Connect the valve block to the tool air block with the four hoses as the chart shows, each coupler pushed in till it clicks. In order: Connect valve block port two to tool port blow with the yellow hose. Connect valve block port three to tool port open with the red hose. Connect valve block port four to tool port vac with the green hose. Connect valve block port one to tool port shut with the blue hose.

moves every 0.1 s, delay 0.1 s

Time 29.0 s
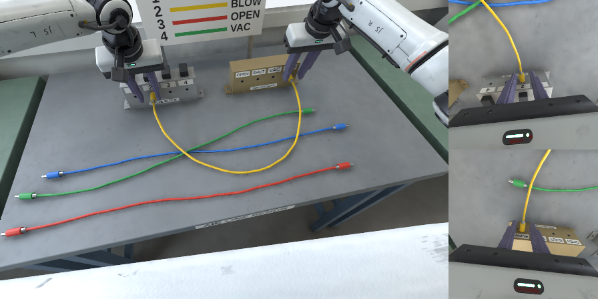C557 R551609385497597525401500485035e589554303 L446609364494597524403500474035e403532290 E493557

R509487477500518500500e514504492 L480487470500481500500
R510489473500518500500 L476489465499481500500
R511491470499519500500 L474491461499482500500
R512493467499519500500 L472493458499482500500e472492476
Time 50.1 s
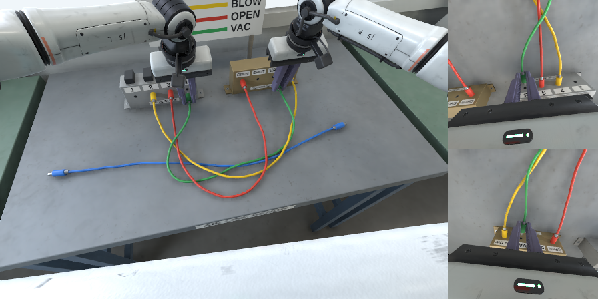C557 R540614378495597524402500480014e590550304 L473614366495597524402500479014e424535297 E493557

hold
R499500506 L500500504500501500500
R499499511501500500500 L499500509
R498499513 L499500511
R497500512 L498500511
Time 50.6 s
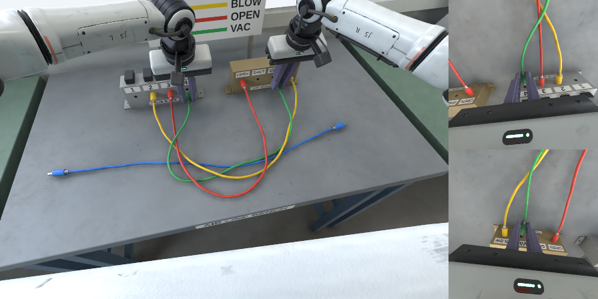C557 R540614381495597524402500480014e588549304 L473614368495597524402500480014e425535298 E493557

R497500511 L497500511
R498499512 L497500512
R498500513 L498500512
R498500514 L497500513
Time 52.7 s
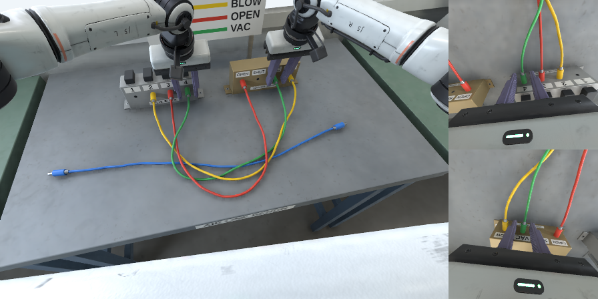C557 R539613385495597525402500480035e584549306 L472613371495597524402500480035e428536298 E493557

R507481493500509500500 L489481489500489500500
R510483491500514500500 L483483486500484500500
R513486489499516500500 L478486483500482499500
R515488487499516500500 L473488479499482500500
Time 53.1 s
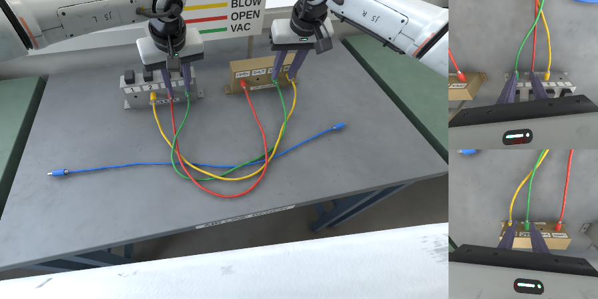C557 R542605381499597526400500496035e588546305 L466605366491597524407500462035e422531297 E493557

R517489485500516500500 L469490476499482500500
R518491484500516500500 L467491474499482500500
R520494484499516500500 L464493473499482500500
R521496483499515500500 L462496471499482500500
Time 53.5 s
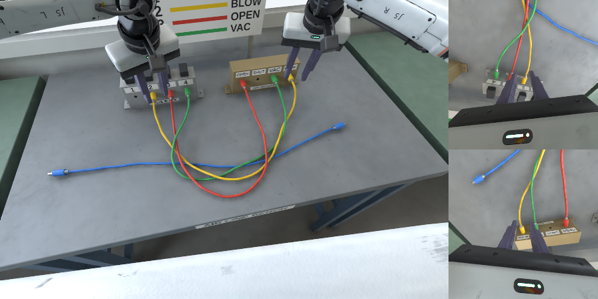C557 R550601375505597525402500521035e595544302 L453601356485597520421501439035e409527293 E493557

R522497482499515500500 L460498470499482500500
R522498481499516500500 L459498469499482500500
R523500481500516500500 L458500469499482500500e468495476
R523502481500516500500 L458502469499482500500
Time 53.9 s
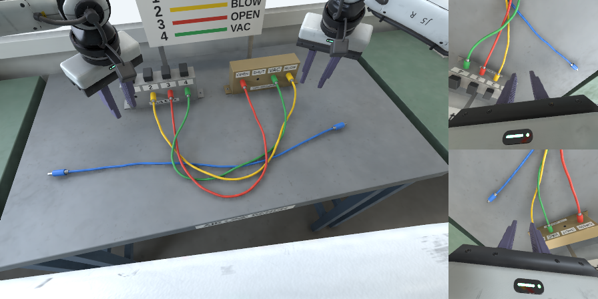C557 R559600367510597523410499543035e602544298 L435600342481597515441501419035e394525284 E493557

R523503481499516500500 L459503469499482501500
R521504482499516500500 L461504470499482501500
R520505483499516500500 L462505471499482500500
R520506483499516500500 L464506473499482500500
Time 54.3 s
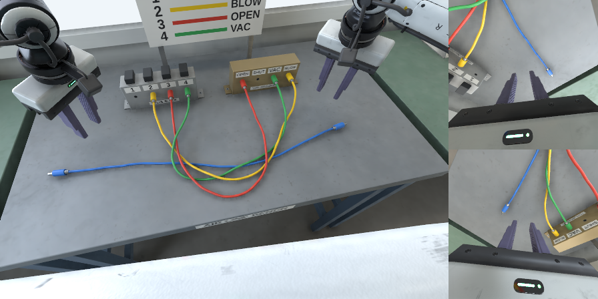C557 R569601359516597520423499564035e609544292 L417601329477597509465501406035e381525273 E493557

R518507485500516500500 L467507475499482500500
R517508486500515500500 L470508477499482500500
R515509488499515500500 L474509480500482501500
R512509490499516500500 L478509483500482501500
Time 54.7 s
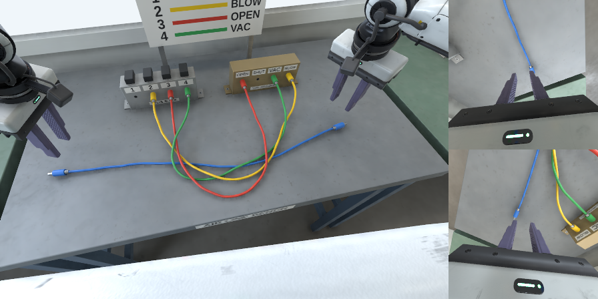C557 R577604352520597515441499580035e614545287 L403604319476597502492500400035e372527261 E493557

R509509492500515500500 L484508487499484500500
R507508494500513500500 L489508491499486500500
R504507497500510500500 L493508494500489500500
R502507498500506500500 L496507497500492500500
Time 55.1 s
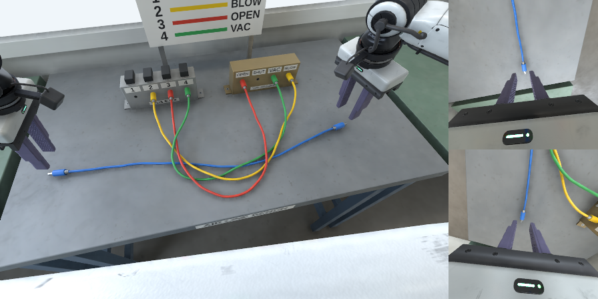C557 R581608349522597511459499591035e615547286 L397608314476597496515500401035e370529256 E493557

hold
R500501500500501500500
hold
L500500500
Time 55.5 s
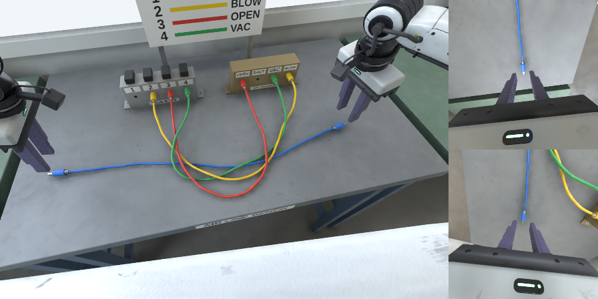C557 R581609349523597510463499593035e615547286 L396609313476597495520500402035e369530256 E493557

R500501500 L500502499
R500509500500499500500 L500510499500502500500e500499500
R499520499 L500519499500504501500
R499529500499499500500 L501528500500504501500
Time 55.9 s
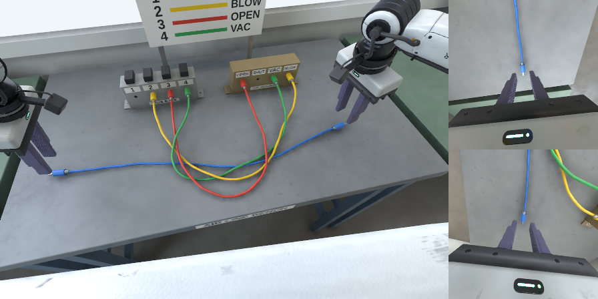C557 R581612349523597510462499593035e615548286 L396612313476597495518500402035e369530256 E493557

R500533500 L501533500500504500500
R500525500 L500525500
R500513500 L499513500
hold
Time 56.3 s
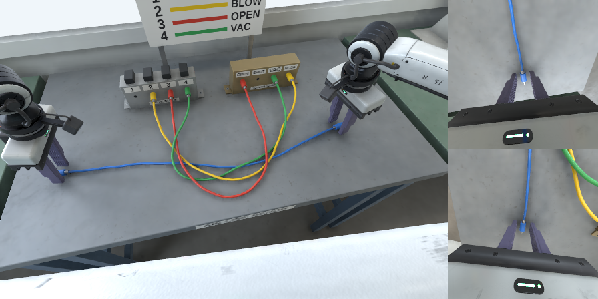C557 R581624348523597509462500592035e614552285 L396624313475597496514500401035e370533258 E493557

R500501499 L500501500
hold
R500500500500499500464 L500500500500501500465
hold
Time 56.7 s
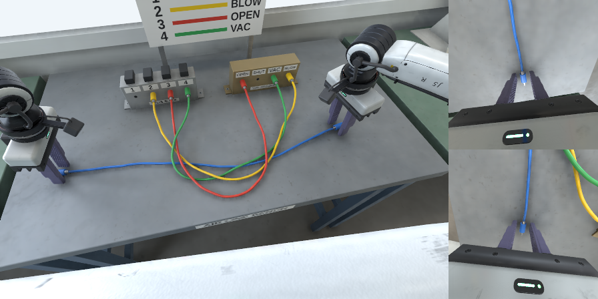C557 R581624348523597509462500592035e614552285 L396624313475597497514500401035e370534258 E493557

L501500500500500500500
hold
hold
hold
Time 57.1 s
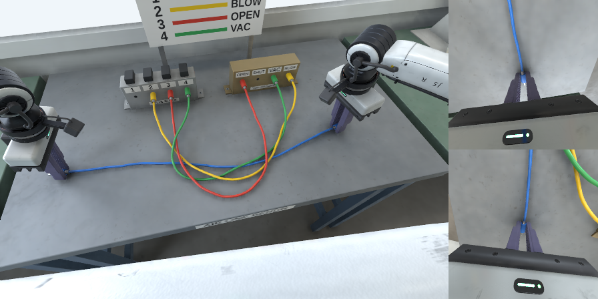C557 R581624348522597509461500592014e614552285 L396624313475597497513500401014e370534258 E493557

R499493502500498500500 L500493502500502500500
R497481505500495500500 L501481506500506500500
R494470508500491500500 L502471510500509500500
R491465512500488500500 L503466513500511500500
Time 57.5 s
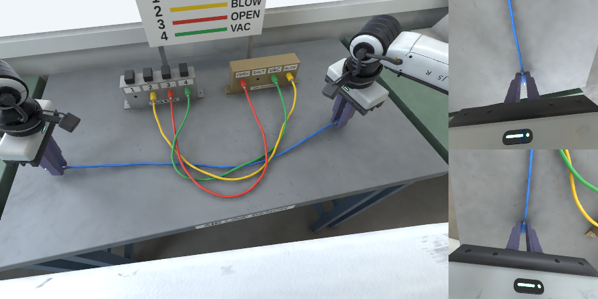C557 R580619350522597510456500590014e614551286 L396619314475597498507500400014e370533258 E493557

R492473511500490499500 L503472512500510500500
R496488505 L501487506
R499498501
hold
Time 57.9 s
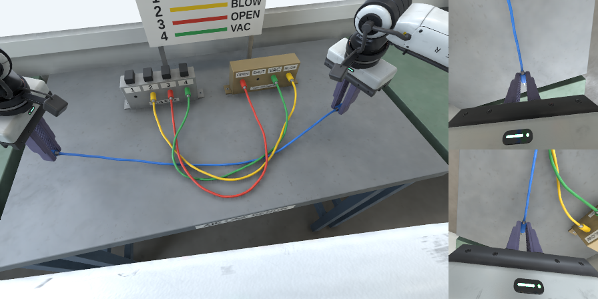C557 R577610353521597513446501584014e613548288 L397610318475597501496500400014e371529258 E493557

hold
R496495504500496501500 L503496505500505500500
R492491508500491501500 L506491510500510500500
R486487511500487500500 L509487515500514500500
R481486512500485500500 L513486518500517500500e508491512
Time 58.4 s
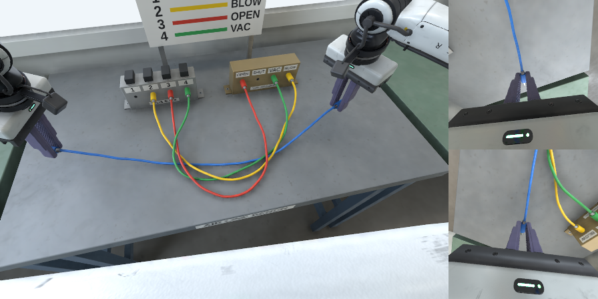C557 R575608355520597514441500581014e612547289 L399608320475597503489500401014e371528259 E493557

R477487512500484500500 L517487519500518500500
R476489511501483500500 L520489520500518500500
R474491510501483500500 L522491520500518500500
R472492510500484500500 L523492520500518500500
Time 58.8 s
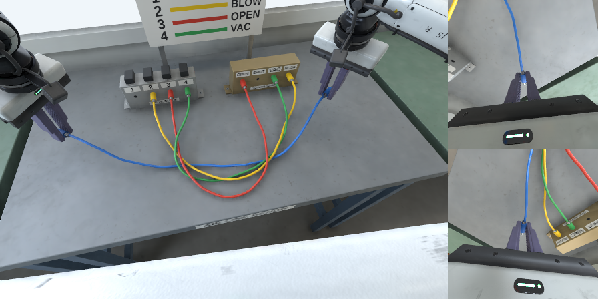C557 R565602361515597520421500562014e606545295 L407602330477597510460500408014e376525266 E493557

R470495510500484500500 L524494520501518500500
R470496509500483501500 L525497520501518499500
R471498509500483501500 L525499520500518499500
R471501509501484500500 L525501520500518500500
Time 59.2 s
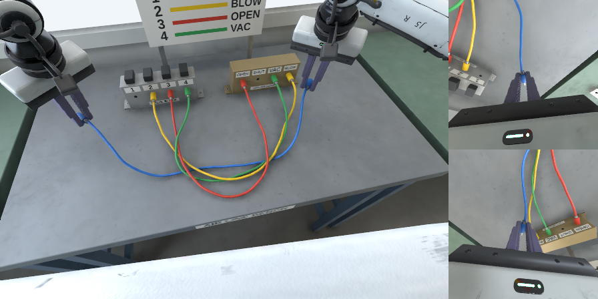C557 R554600364511597522410500543014e601544299 L416600337480597515439500421014e380524271 E493557

R471504509501484500500 L524504519500518500500
R472505509500484500500 L523506518500518500500
R474507508500483501500 L522507518501518499500
R476510508501483500500 L520510518501518500500
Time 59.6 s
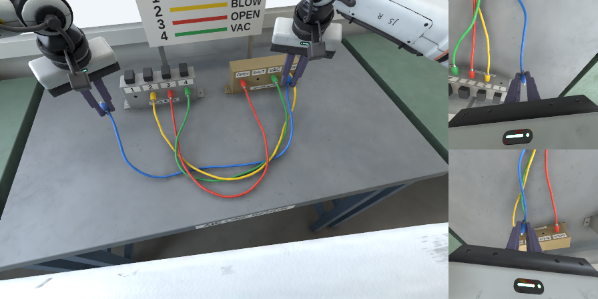C557 R539601369504597524401500516014e592545304 L428602347486597520418499443014e388526279 E493557

R478513509501484500500 L517513517500518500500
R481514510500484500500 L515514516500518500500
R485515509500485501500 L511515514501517499500
R489516508501487501500 L507516512501514500500
